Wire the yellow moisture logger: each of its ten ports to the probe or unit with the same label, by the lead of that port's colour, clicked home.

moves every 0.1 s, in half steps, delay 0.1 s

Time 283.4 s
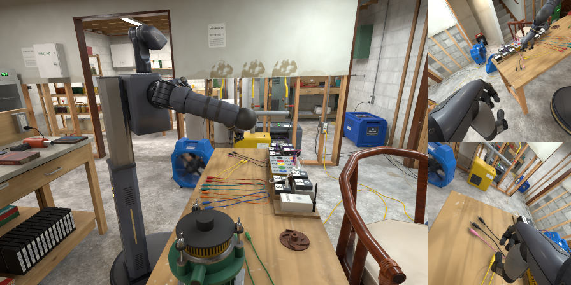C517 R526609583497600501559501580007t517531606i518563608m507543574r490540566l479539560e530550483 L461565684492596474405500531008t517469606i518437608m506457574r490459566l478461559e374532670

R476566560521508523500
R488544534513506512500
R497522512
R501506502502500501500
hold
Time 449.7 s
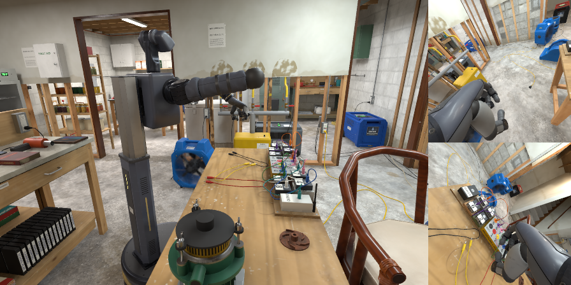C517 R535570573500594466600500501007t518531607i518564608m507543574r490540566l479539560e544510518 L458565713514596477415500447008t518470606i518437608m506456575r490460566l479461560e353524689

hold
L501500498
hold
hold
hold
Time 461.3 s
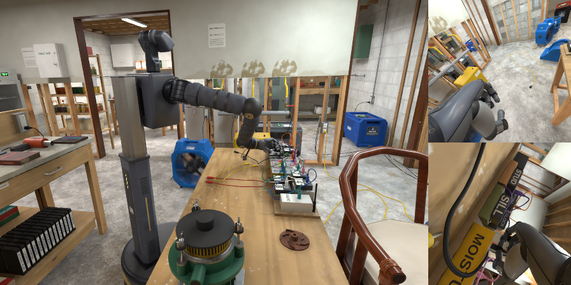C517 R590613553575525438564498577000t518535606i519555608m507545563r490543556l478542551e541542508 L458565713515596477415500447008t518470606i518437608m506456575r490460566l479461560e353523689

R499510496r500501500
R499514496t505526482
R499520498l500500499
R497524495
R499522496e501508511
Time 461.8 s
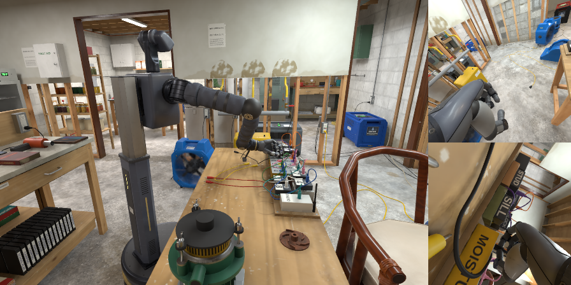C517 R589615553575525439564497577000t517536605i519556608m507545563r490543556l478541551e541543508 L458565713515596477415500447008t518470606i518437608m506456575r490460566l479461560e353523689

R497520495e502504509
Re500506506
hold
R499512496
R501504498
R501502498
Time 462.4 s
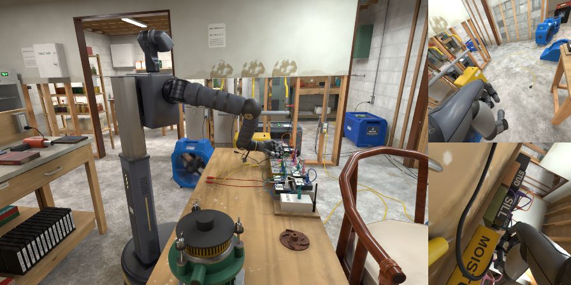C517 R589615553575525439564497577000t516536605i519556608m507545563r490543556l478541551e541543509 L457565713515596477415500447008t518470606i518437608m506456575r490460566l479461560e353523689

hold
hold
R500502500t504521486i505479485
R499500502500500500500t501509495i502491495
R497494503t500499500i500500501
R492484506t500498500i500502500
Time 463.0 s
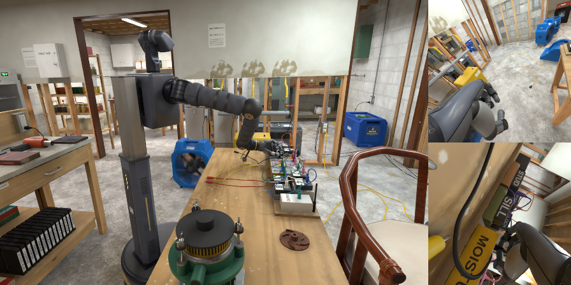C517 R589614553575526439564498577000t517536606i519556608m507545563r490543556l478541551e541543509 L458565713515596477415500447008t518470606i518437608m506456575r490460566l479461560e353523689

R484462512t500497500i499503499
R474438518503502503500t499496500i499504499
R464422517509506511500t500497500i499506499m500499505r500500503l501498502e500460477
R459410511516512517500m500499506r500498506l501498505
R457406504524518526500i500502500m500500506r500496505l500499504
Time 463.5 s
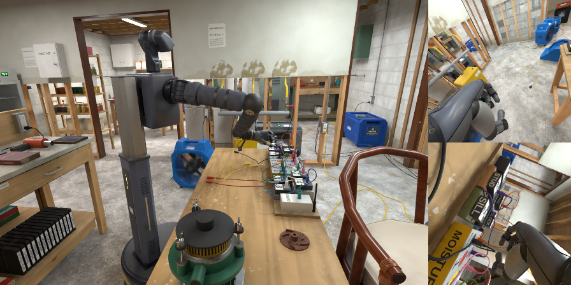C517 R582600557571533438566498575007t516531606i518562608m507544565r490543558l479540552e541537505 L458565713515596477415500447008t518470606i518437608m506456575r490460566l479461560e353523689

R454404499532520534500m499500506r500498505l500499503
R453404497538522536500m499499505r500500502l500501503
R452408499538524534500t501500501m500499504r500500502l500500503
R452426501541524533500m500500502r500500502l500500503
R454446501541524531500l500500502
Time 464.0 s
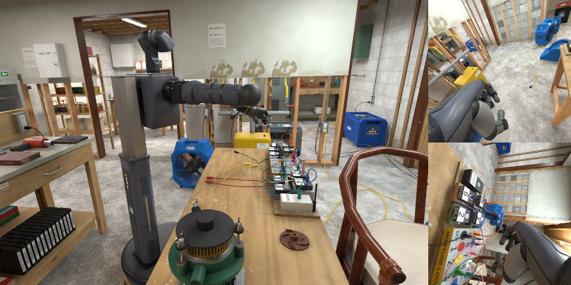C517 R568575557543571444580499559008t517531606i518563608m506543573r490541564l478540558e536526492 L458565713515596477415500447008t518470606i518437608m506456575r490460566l479461560e353523689

R462468502538522526500m500500501r500500502
R470486502531518522500l501500501
R481496501519510512500
R492500500509504505500
hold
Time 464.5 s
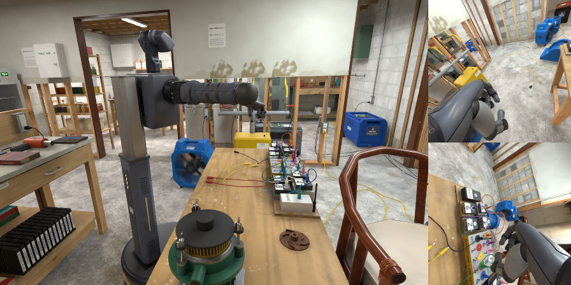C517 R559570558520591463589500546008t518531607i518563608m506543574r490540566l479539560e531524484 L458565713515596477415500447008t518470606i518437608m506456575r490460566l479461560e353523689

R500500500
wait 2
R500504500 L500504500
R500516500e501508502 L500514500e500518500
R500530500e501522502 L500530500e500532500
R500542500e500534500 L500544500e500536500
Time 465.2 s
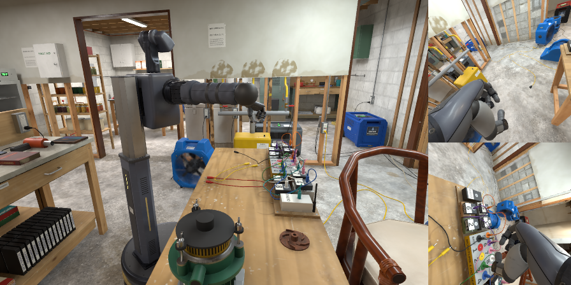C517 R559572558520591462589500546008t518531607i518563608m506543574r490540566l479539560e531524484 L458566713515596477415500447008t518470606i518437608m506456575r490460566l479461560e353525689

R500542500e500536500 L500542500e500534500
R500538500e500534500 L500536500e500534500
R500532500e500532500 L500530500e500534500
R500530500e500532500 L500530500e500532500
R500532500e500532500 L500532500e500532500
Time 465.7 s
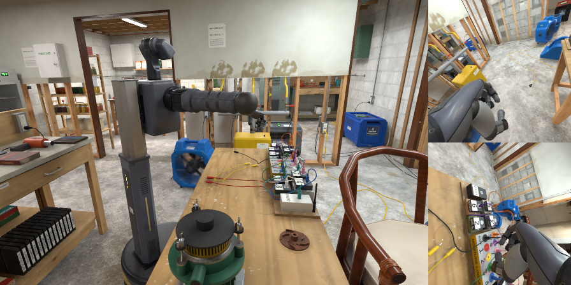C517 R559583558520591463589500546008t518531607i518563608m506543574r490540566l479539560e531534484 L458577713515596477415500447008t518470606i518437608m506456575r490460566l479461560e353535689

R500532500e500532500 L500530500e500532500
R500530500e500532500 L500530500e500532500
R498530499e500532500 L501530498e500532500
R498532499e500532500 L500532500e500532500
R500526500e500532500 L500528500e500530500
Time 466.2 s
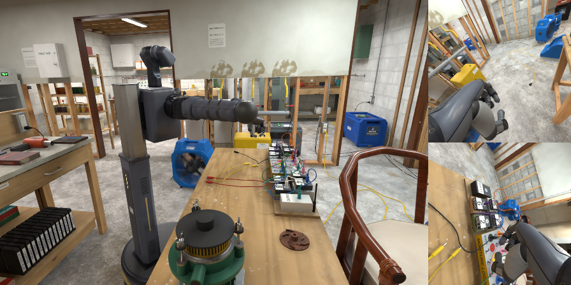C517 R559592558520591462589500546008t518531607i518563608m506543574r490540566l479539560e531543484 L458586713515596477415500447008t518470606i518437608m506456575r490460566l479461560e353544689

R500514500e500526500 L500516500e500526500
hold
R501500498
hold
hold
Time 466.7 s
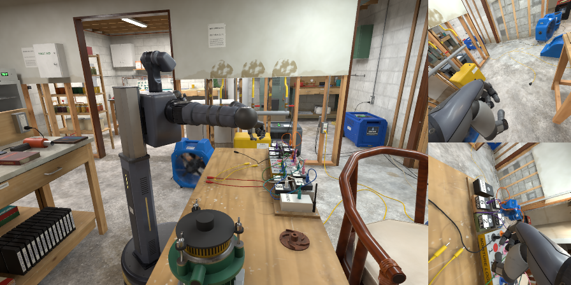C517 R559595558520591463589500546008t518531607i518563608m506543574r490540566l479539560e531548484 L458590713515596477415500447008t518470606i518437608m506456575r490460566l479461560e353549689

R496500505502500501500t500498500i500501500
R492500514505498504500t500497500i500502500
R482500534510494507500
R472498554518490509500
R462498574523486513500
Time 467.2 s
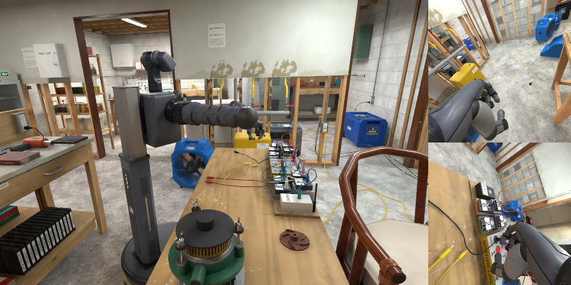C517 R556595562518593467588500548011t518528607i518565608m506543574r490540566l479539560e532548485 L458590713515596477415500447008t518470606i518437608m506456575r490460566l479461560e353549689

R456504587529484517500
R452518592530484519500e521500535 Le499500502
R452534592529482521500
R454554593529482523500
R454570593529484523500
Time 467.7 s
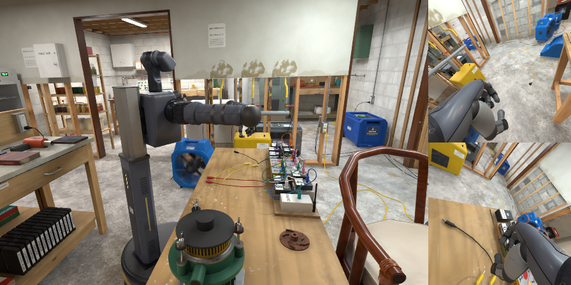C517 R544599587505600493580500561011t518528607i518565608m506543574r490540566l479539560e538548495 L458590713515596477415500447008t518470606i518437608m506456575r490460566l479461560e353549689

R455578591529484523500
R459580586525484522500e515540548
R467572570520488518500e513532543
R475556549515492513500e506532531
R486536527510496507500
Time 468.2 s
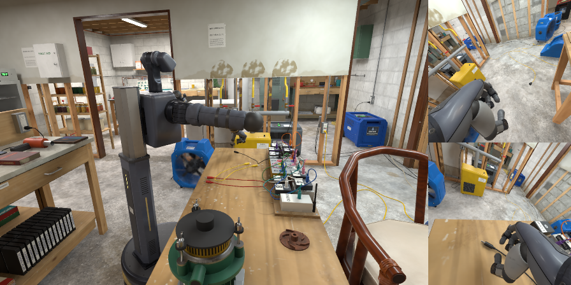C517 R531619611484598515570501571011t518528607i518565608m506543574r490540566l479539560e542558508 L458590713514596477415500447008t518470606i518437608m506456575r490460566l479461560e353549689

R495520509505498504500
R499508502
hold
hold
hold
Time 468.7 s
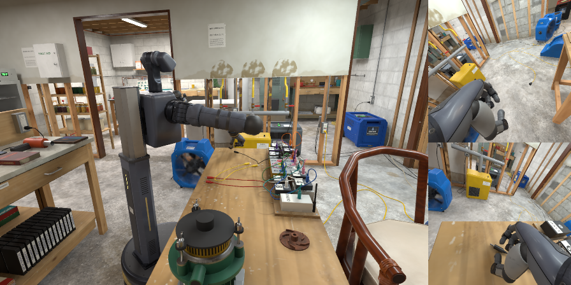C517 R529624615480596519568500573011t518528607i518565608m506543574r490540566l479539560e543562511 L458590713515596477415500447008t518470606i518437608m506456575r490460566l479461560e353549689

R501500498
hold
hold
R504506501
R508514502500502500500
R515518504500504500500
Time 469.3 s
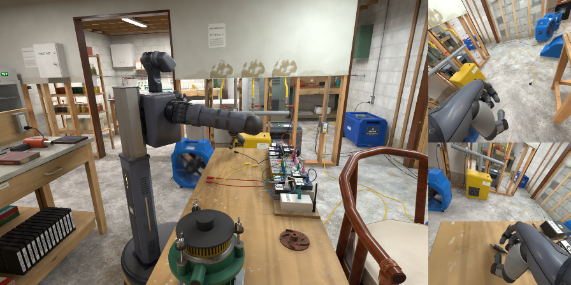C517 R530625615480596519568500573011t518528607i518565608m506543574r490540566l479539560e543562511 L458590713515596477415500447008t518470606i518437608m506456575r490460566l479461560e353549689

R521520506500506500500
R517522505500506500500
R510524503
R504524501
R502522501
